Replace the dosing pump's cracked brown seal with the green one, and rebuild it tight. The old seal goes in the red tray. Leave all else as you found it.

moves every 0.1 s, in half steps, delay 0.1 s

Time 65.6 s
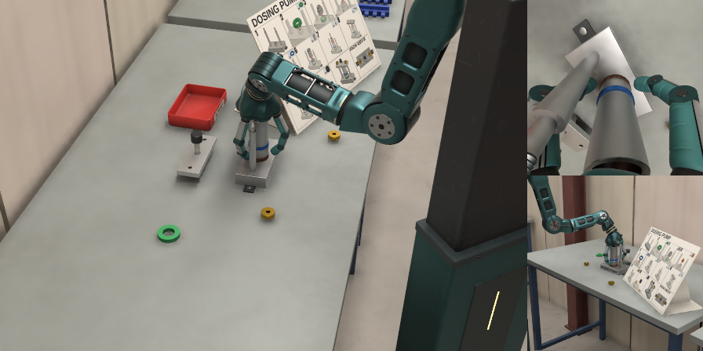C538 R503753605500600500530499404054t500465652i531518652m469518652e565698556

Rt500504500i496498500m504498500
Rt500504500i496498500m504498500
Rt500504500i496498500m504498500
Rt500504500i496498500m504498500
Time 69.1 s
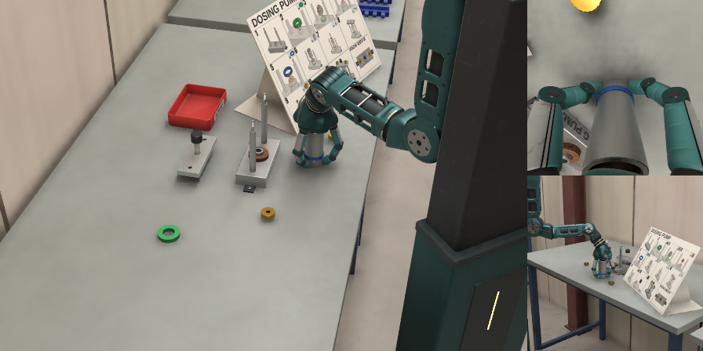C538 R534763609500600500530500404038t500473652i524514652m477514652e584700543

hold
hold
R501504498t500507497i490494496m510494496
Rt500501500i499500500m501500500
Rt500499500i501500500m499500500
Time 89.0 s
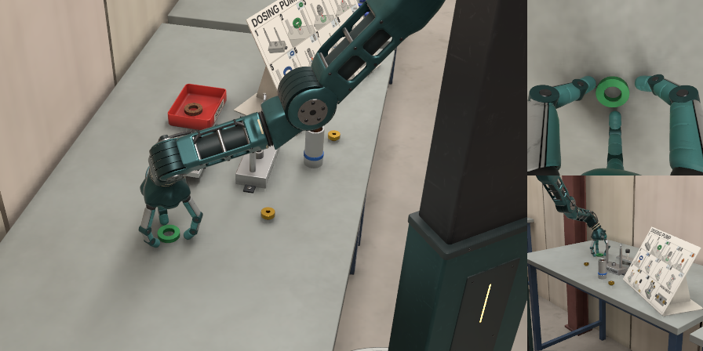C538 R458763546500600500536500407059t500463653i533519653m467519653e524680541

hold
Rt500504500i497498500m503498500
Rt500506500i495497500m505497500
Rt500506500
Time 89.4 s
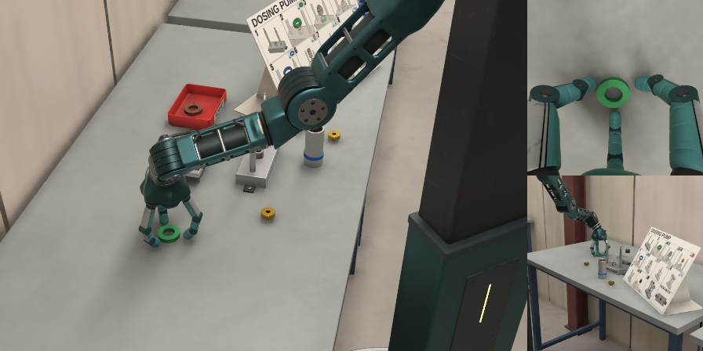C538 R458763546500600500536500407056t500465653i532518653m468518653e524680541

Rt500506500i495497500m505497500
Rt500506500i495497500m505497500
Rt500506500i495497500m505497500
Rt500503500i495497500m502499500
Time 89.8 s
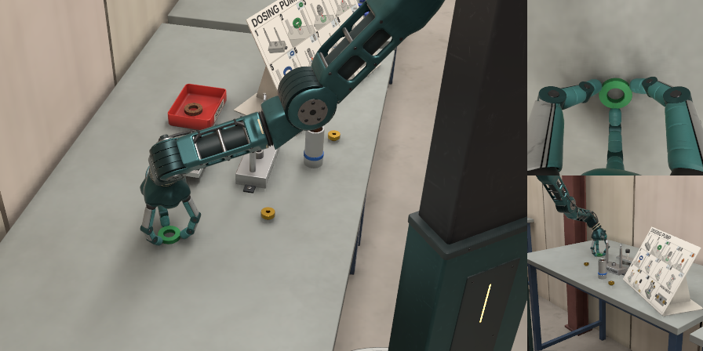C538 R458763546500600500536500407042t500472653i526515653m474515653e524680541

Rt500504498i496498498m504498498
Rt500509496i490494495m511494495
Rt500513495i485492493m516491493
R500498500t500510496i488493495m513493495
R500486500
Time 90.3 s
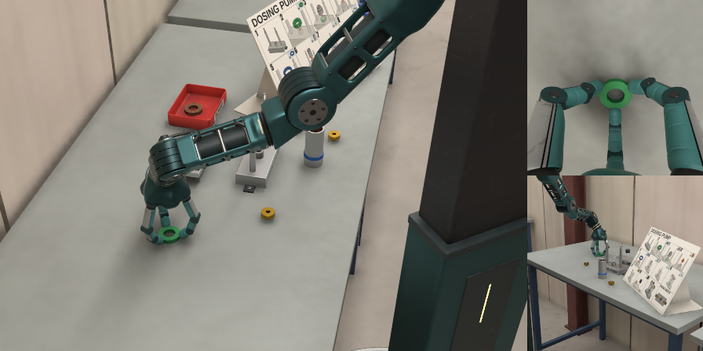C538 R458763546500600500536500407039t500474652i524514652m475514652e524680541

R502472501
R509452511500502500500t500509497
R519436525
R532432544i488493495
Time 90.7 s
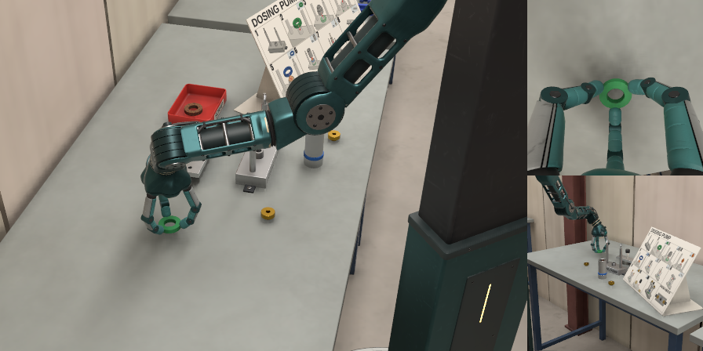C538 R459755547500600500536501407038t500474652i524514652m475514652e528683542

R547434559500502500500t500511496i486492494m514492494
R552436568t500512495i485491493m516491493
R555438572499502497500t500513495i484491493
R555440572499504497500
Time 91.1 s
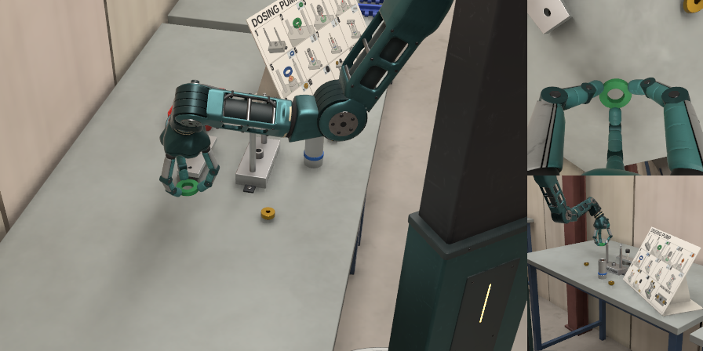C538 R469740560499600500535500406038t500474652i524514652m476514652e540690548

R555440572m516491493
R555442572501502498500
R555444572
R553450571501502498500
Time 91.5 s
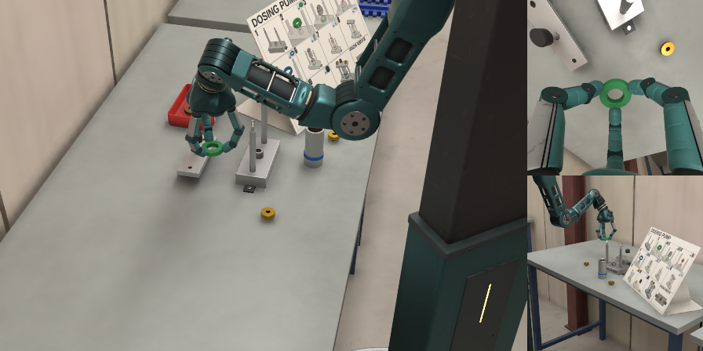C538 R481727576499600500533500405037t500474652i524514652m476514652e547694553

R553456571501504498500
R553470571
R553484571501502498500
R552494568
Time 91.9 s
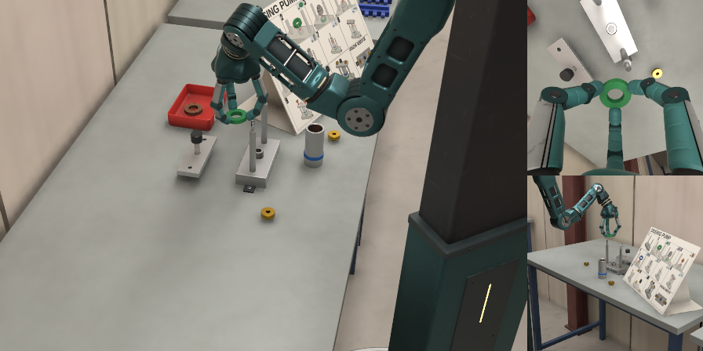C538 R493719591500600500531500405037t500474652i524514652m476514652e552695558

R549498563500502500500
R537502548
R524504532
R510504514503502499500
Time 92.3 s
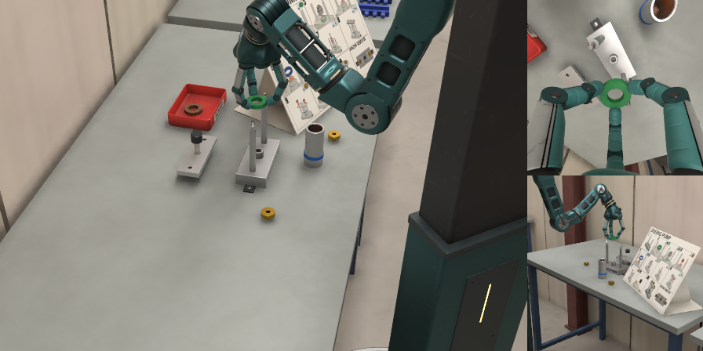C538 R502719603500600499530500405037t500474652i524514652m476514652e557696562

R502502504
hold
hold
R499502502
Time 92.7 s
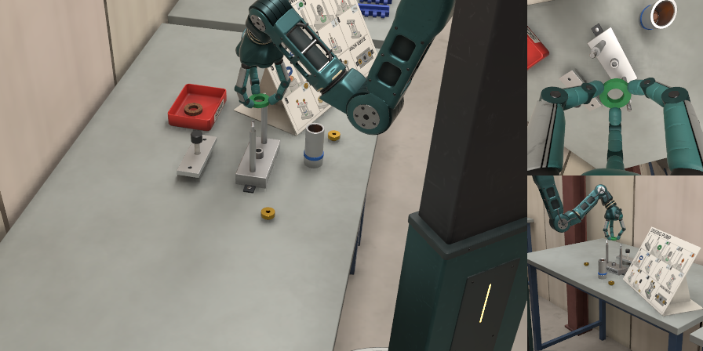C538 R503719604500600501529501404037t500474652i524514652m476514652e558697562

R498510506498498499500
R499534504
R499560502500500500500
R500576500
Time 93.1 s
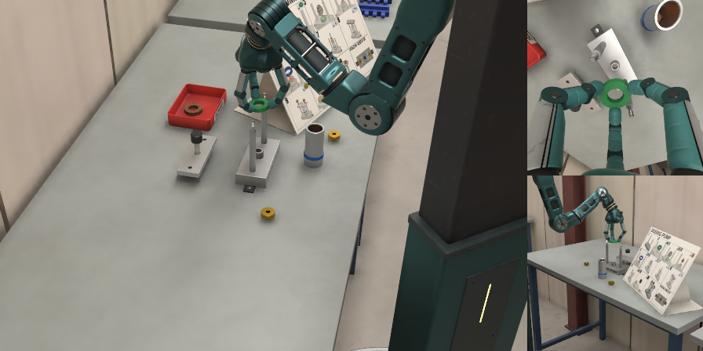C538 R503724605501600500530500405037t500474652i524514652m476514652e559697562

R501580498
R501580498
R500578500
R500568500
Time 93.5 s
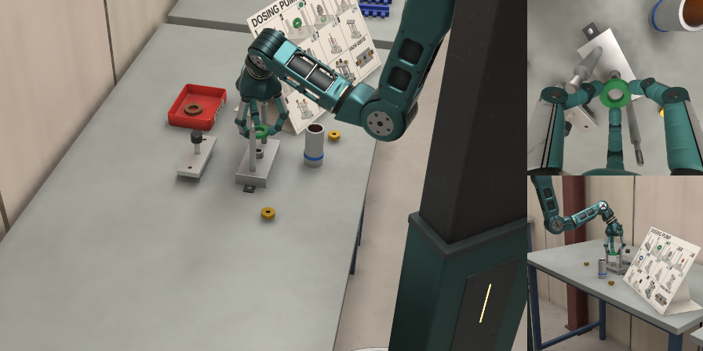C538 R503742605501600500530499404037t500474652i524514652m476514652e564698559

R500556500
R500542500
R501528498
R501520498
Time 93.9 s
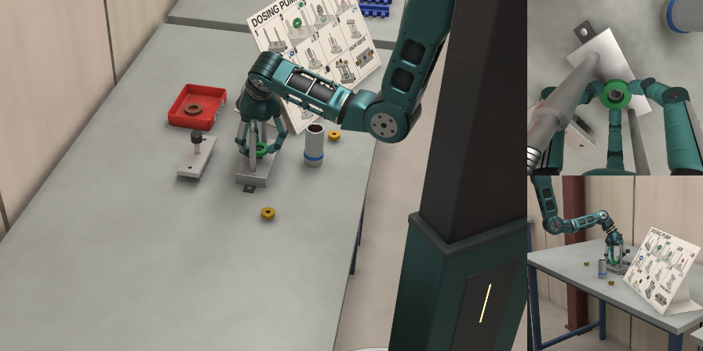C538 R503752605500600500530500404037t500474652i524514651m476514652e566698558

R501520498
hold
R500500500
hold
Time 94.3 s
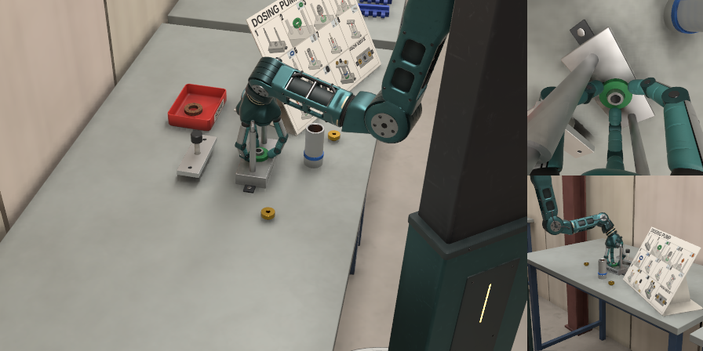C538 R503755605501600500530500404038t500474652i524514652m475514652e566699558

hold
Rt500510496i488494495m513493495
Rt500504499i496498499m504497499
Rt500499500i501500500m499500500
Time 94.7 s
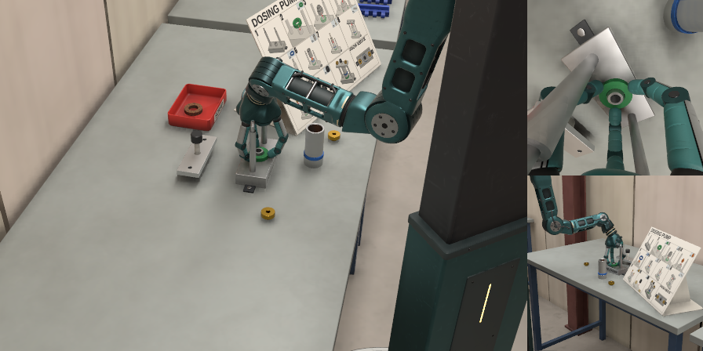C538 R503755605500600500530500404039t500473652i524514652m475514652e566699558

Rt500499500
Rt500498500i501501500m499501500
Rt500498500i502501500m498501500
Rt500494500i505503500m495503500
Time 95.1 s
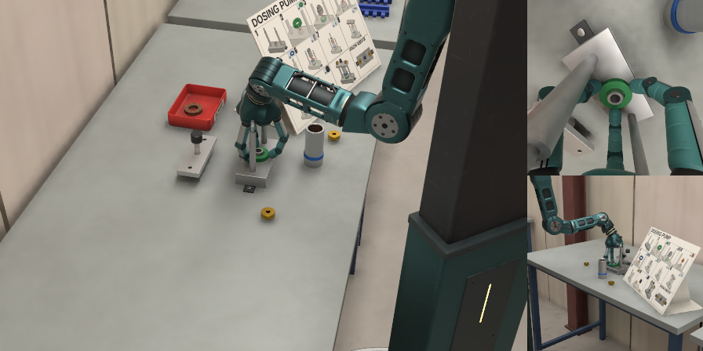C538 R503755605500600500530500404043t500471653i526515652m473515652e566699558

Rt500492500i506504500m494504500
Rm496502500
Rm498501500
hold
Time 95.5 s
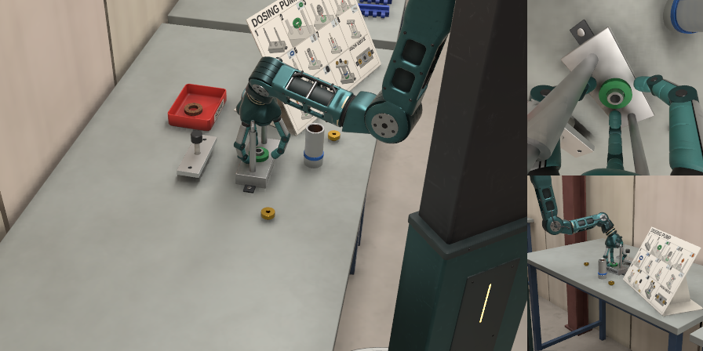C538 R503755605500600500530500404057t500463653i532518652m468518653e566699558

hold
R500486500t500499500m499501500
R500470500
R500450500i501500500
R500432500
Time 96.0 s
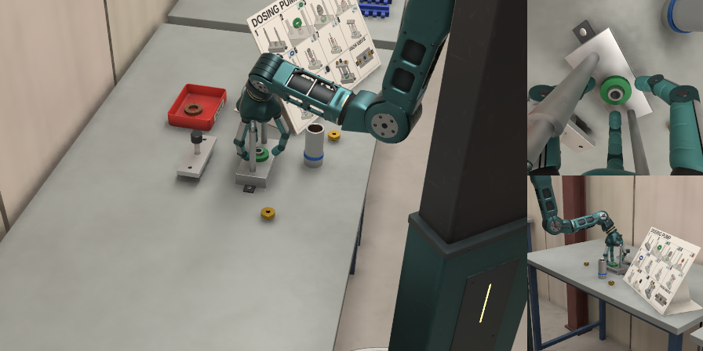C538 R503752605500600500530500404059t500462653i533519652m467519653e566699558

R500414500
R500402500
R500404500
R502416501
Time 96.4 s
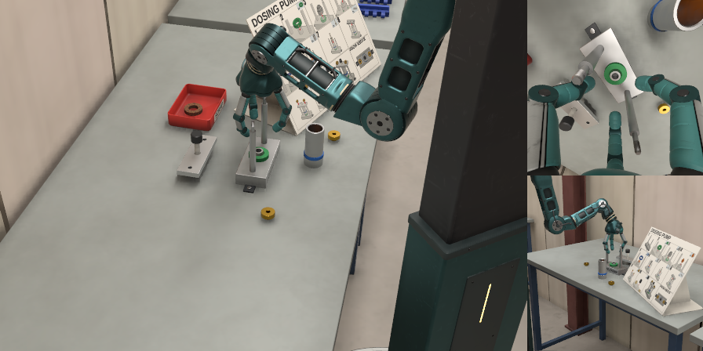C538 R503734605500600500529500404060t500462653i533519652m467519653e563698559

R510436502
R527458504498498499500
R547480506498496499500
R566498510500496500500
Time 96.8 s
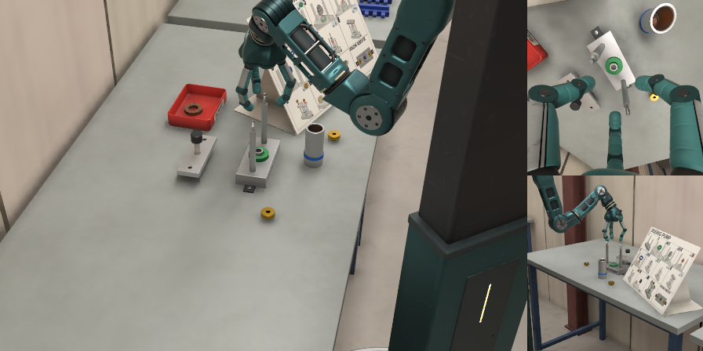C538 R506719606500600500530500405060t500462653i533519652m467519653e560697561

R578514510500496500500
R579530509500496500500
R576548509501496498500
R571558510501494498500
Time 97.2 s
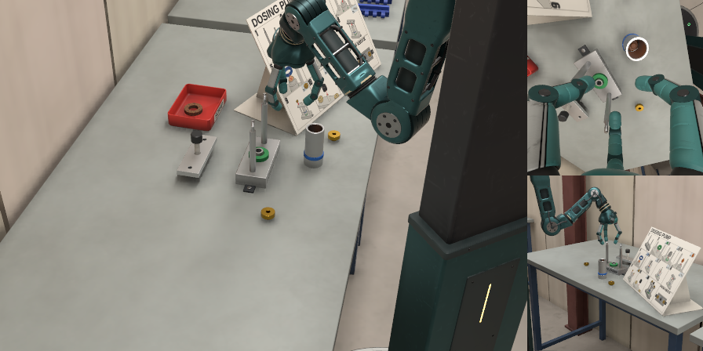C538 R521722607500600500533500406060t500462653i533519652m467519653e572699556

R554558506
R534548504500498500500
R518530503
hold
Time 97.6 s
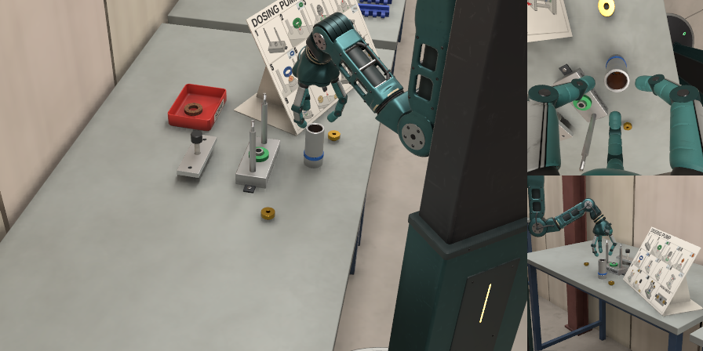C538 R533734609500600500536500407060t500462653i533519652m467519653e582699548

hold
hold
hold
R500538500
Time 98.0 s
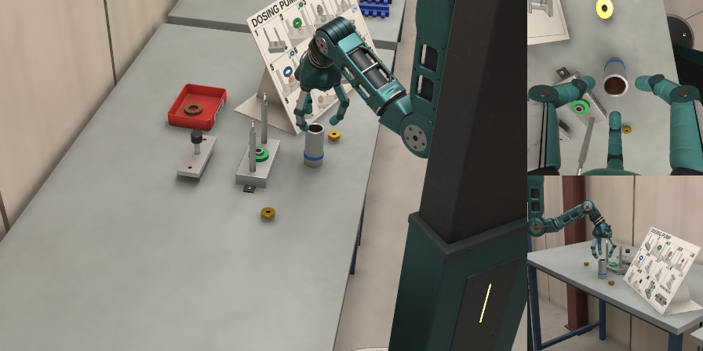C538 R534735609500600500536500407060t500462653i533519652m467519653e582699547

R501578503
R502590501
R502584501
R500570500
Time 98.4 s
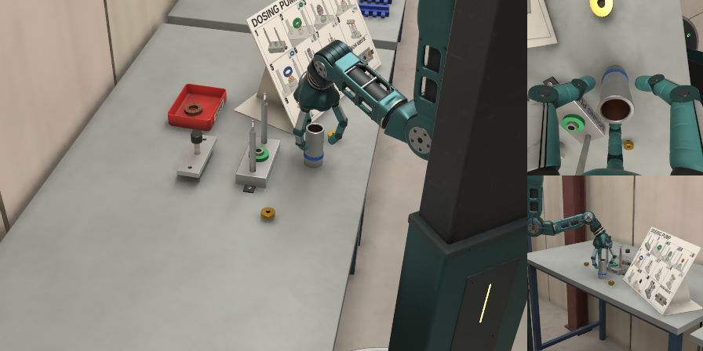C538 R534751609501600499536499407060t500462653i533519652m467519653e584699545

R501554498
R501538498
R500524500
R500512500
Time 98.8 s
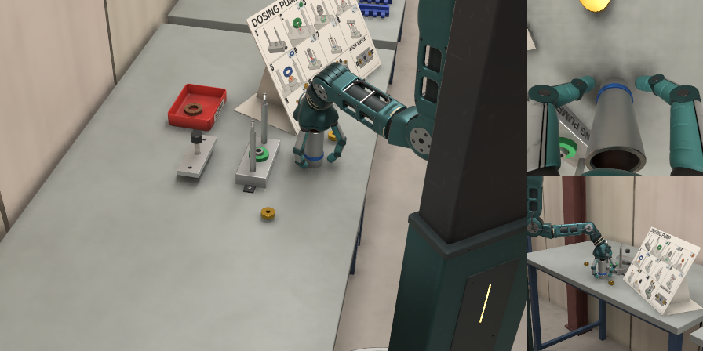C538 R534762609500600500536499407060t500462653i533519652m467519653e585699544

R500504500
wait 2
Rt500506500i496498500m505497500
hold
Rt500506500i496498500
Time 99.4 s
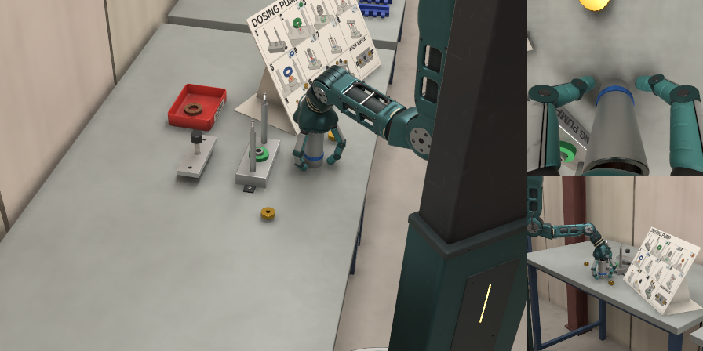C538 R534763609500600500536500407058t500463653i533519652m468519653e585699544

Rt500506500i496498500m505497500
Rt500506500i496498500m505497500
Rt500506500i496498500
Rt500501500i496498500m505497500
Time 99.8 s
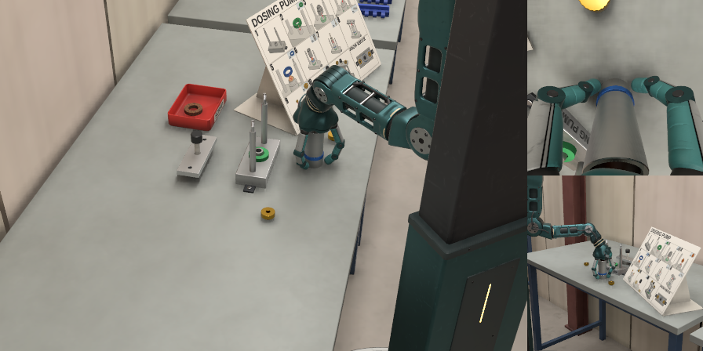C538 R534763609500600500536500407044t500471653i528516652m474515653e585699544

Ri496498500m500500499
Ri496498500
Rt500507498i496497499m506496498
Rt500513496i489494495m514492495
Rt500515494i486492493m517490493
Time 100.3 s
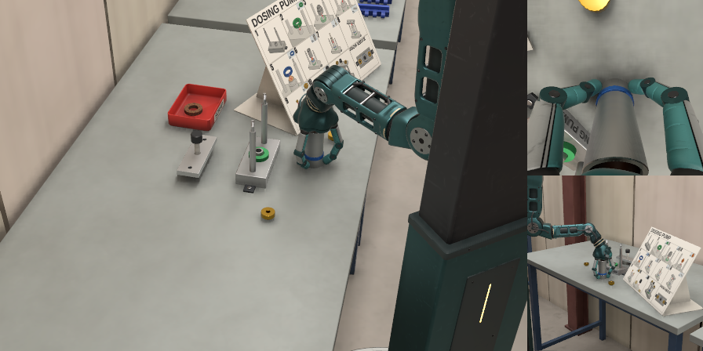C538 R534763609500600500536500407040t500472653i524514653m475514652e585699544

R498492499t500514495
R496480499
R486458500502502501500t500514495i486492494m517490493
R472436498t500515494i484491493m518489492
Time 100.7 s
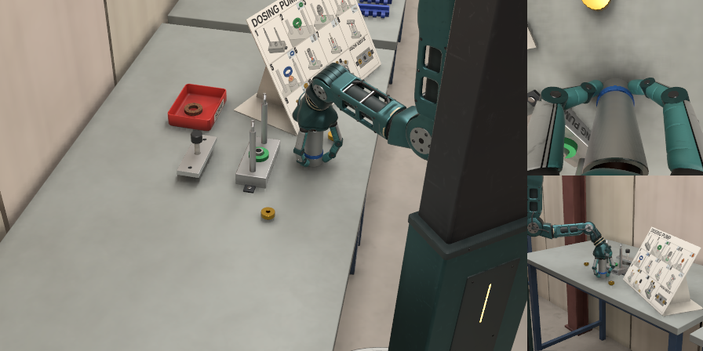C538 R534760609500600500536500407038t500473653i524514652m476514652e585699544

R459418496500502500500t500517493i482489491m520488490
R449408493500504500500t500518492i481489490m521487489
R444406493500504500500
R442406492498504499500
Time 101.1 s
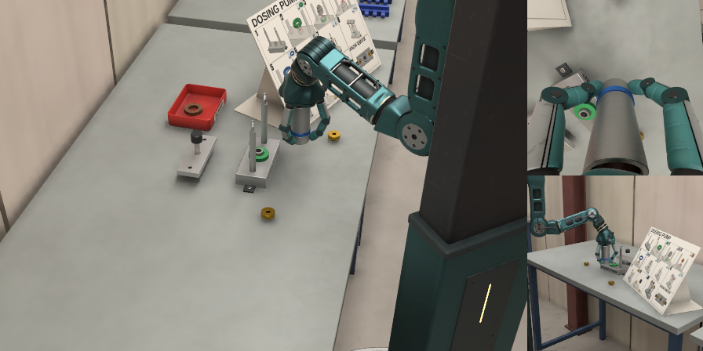C538 R524743608500600501534501406037t500474653i524514652m476514652e581699549

R442410492498504499500
R442418492500504500500
R444432493
R447450492500504500500
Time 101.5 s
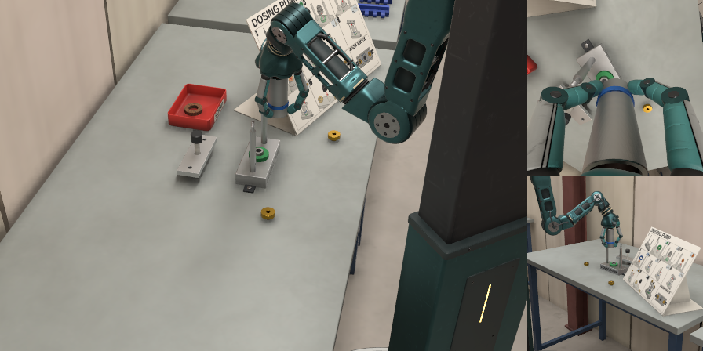C538 R512725606500600501531501405037t500474652i523514652m476514652e568699558

R454468492
R467482494
R482490497497500501500
hold
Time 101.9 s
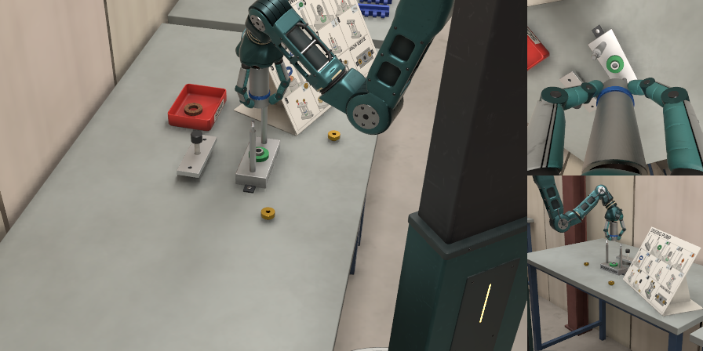C538 R503719605501600501530500404037t500474652i523514652m476514652e558697562

hold
hold
hold
R502538501502500501500
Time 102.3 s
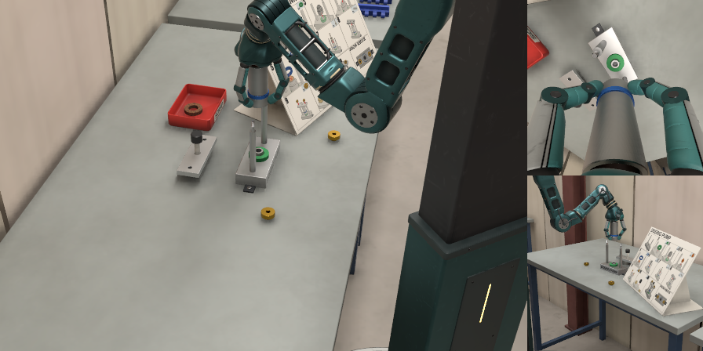C538 R503719605500600500530500404037t500474652i523514652m476514652e557696562

R503582502
R504600501
R503594499
R501584498
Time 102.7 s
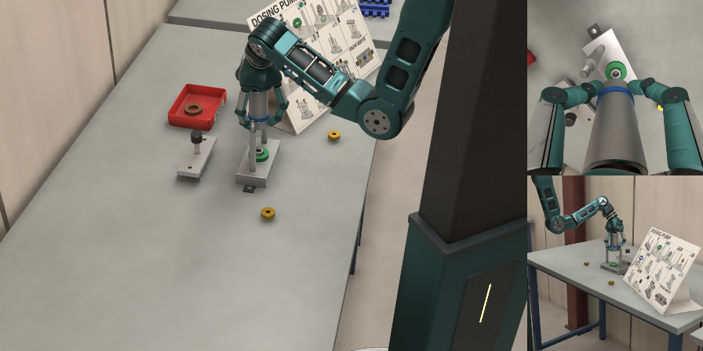C538 R503736606500600500529500404037t500474652i523514652m476514652e563698559

R501568498
R500548500
R501532498
R501518498t500517493m521487490
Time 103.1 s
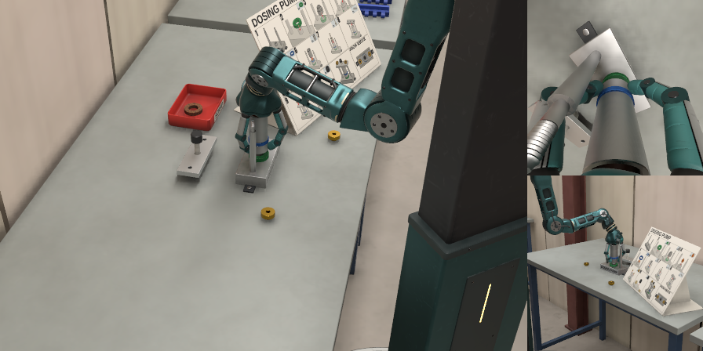C538 R503751606500600500529500404037t500474652i523514652m476514652e566698558

R501508498m521487490
Rm521487490
Rm521487490
Rm521487490
Rm520487490
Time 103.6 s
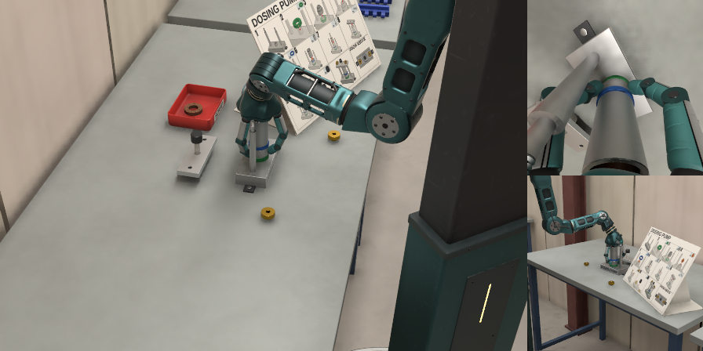C538 R503753605500600500529500404037t500474653i523514652m476514652e567699557

R500502500t500513495i485492494m516490493
Rt500505498i495497498m506496498
Rt500499500i501500500m499500500
Rt500499500
Rt500498500i501501500m499501500
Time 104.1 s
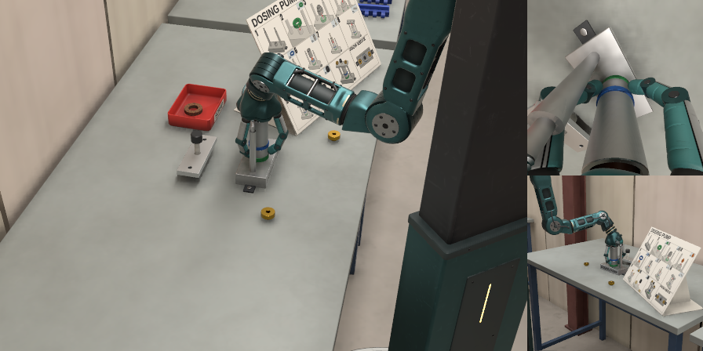C538 R503753605500600500530500404039t500472653i524514652m475514653e566699557

Rt500498500i502501500m498501500
Rt500494500i505503500m495503500
Rt500491500i509505500m492505500
Ri506504500m494504500
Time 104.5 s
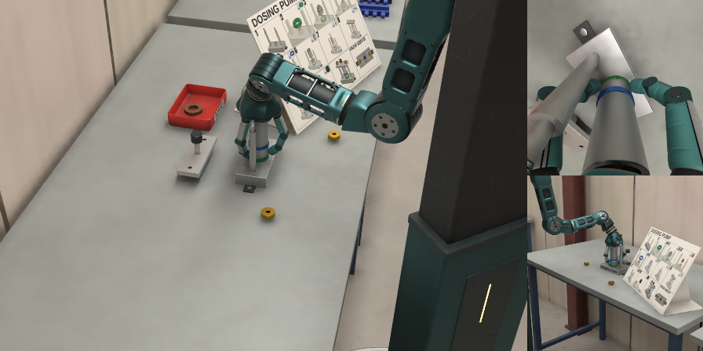C538 R503753605500600500530500404045t500469653i527516652m473516653e566699557

hold
hold
hold
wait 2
R500486500
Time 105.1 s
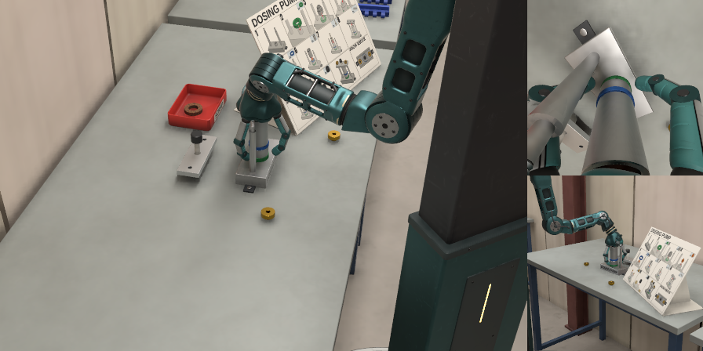C538 R503753605500600500530500404060t500462653i533519652m467519653e566699557

R500470500
R500450500
R500434500
R500420500
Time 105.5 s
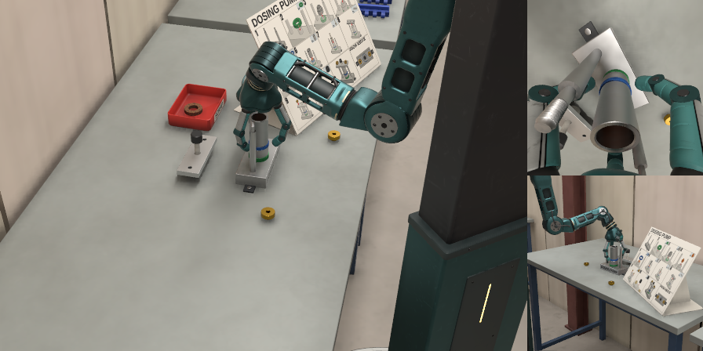C538 R503745605500600500530501404060t500462653i533519652m467519653e566698558

R500414500
R500424500
R497442501
R487464501
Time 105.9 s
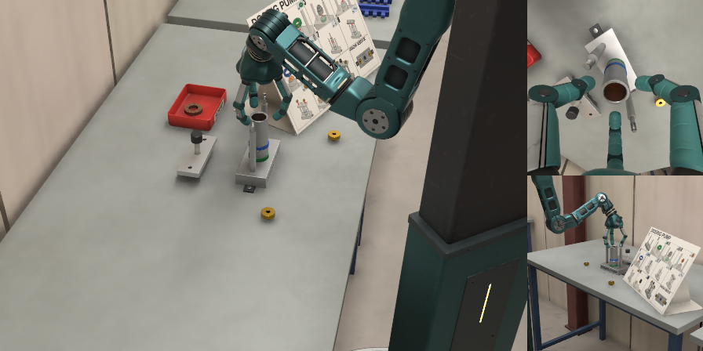C538 R503728605499600501530501404060t500462653i533519652m467519653e562698560

R471480499
R447492500500498500500
R427500500500496500500
R415508499500494500500
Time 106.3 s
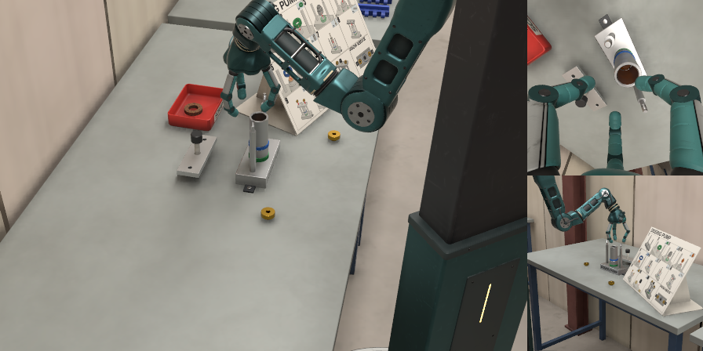C538 R494724605500600500531501405060t500462653i533519652m467519653e555696562

R413516498500494500500
R413530498500496500500
R421542498502496501500
R441548498501496503500
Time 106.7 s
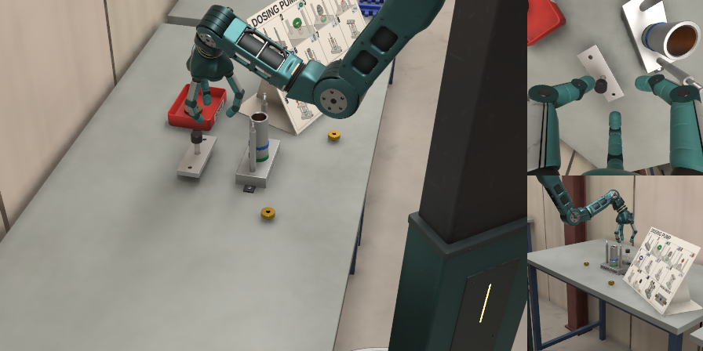C538 R475729605501600500534500406060t500462653i533519652m467519653e542690565

R461548500
R483530500
hold
hold
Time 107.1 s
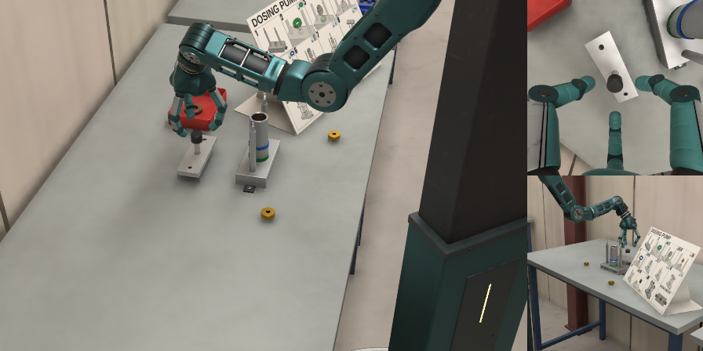C538 R468737605500600500535500407060t500462653i533519652m467519653e536687566

hold
R501522503t500504500i498499500m503498500
R501542503498498499500t500506500i496498500m505497500
R502540501
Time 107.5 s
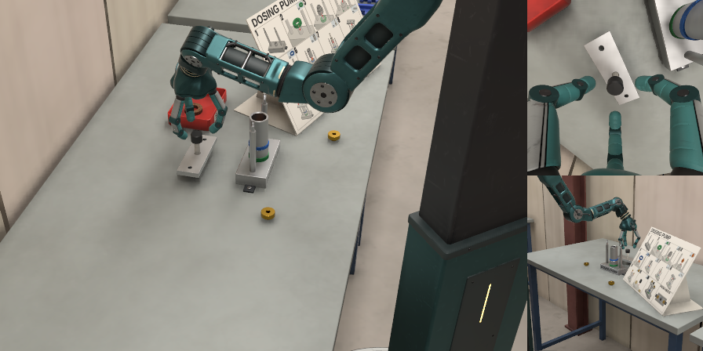C538 R468740605500600500536500407057t500464653i532519652m468519653e537687566

R500526500t500506500i496498500m505497500
R500512500i496498500m504498500
Ri496498500
Rt500503499i496498499m504498499
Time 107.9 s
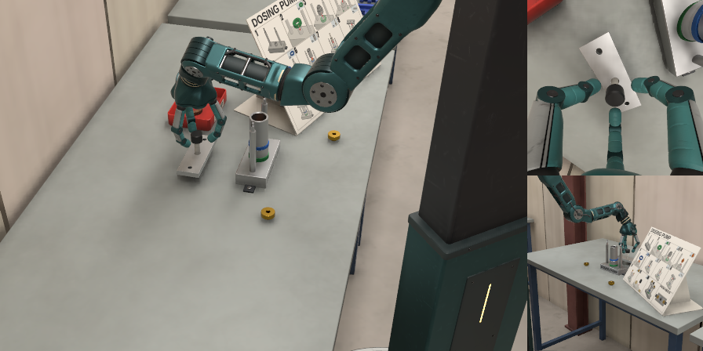C538 R468745605500600500536500407045t500470653i528516652m473515653e537687566

Rt500500499i498499500m501500500
Rt500503500m502499500
Rt500504500i497498500m504498500
Ri497498500
Rt500505500i496498500m504497500
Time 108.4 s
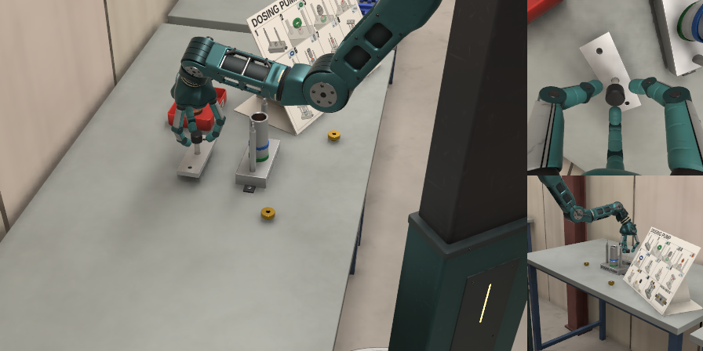C538 R468745605500600500536500407038t500474652i525514652m476514653e537687566

Rt500504500i497498500m504498500
Rt500504500i497498500m504498500
Rt500504500i497498500m504498500
Rt500504500i497498500m504498500
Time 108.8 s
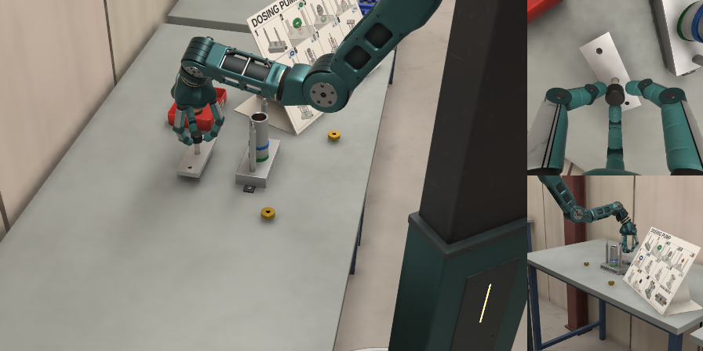C538 R468745605500600500536500407028t500479652i521512652m481511652e537687566

Rt500502500i497498500m504498500
Rt500499500i497498501m500500499
Ri496498501
Rt500509497i492495496m510494495
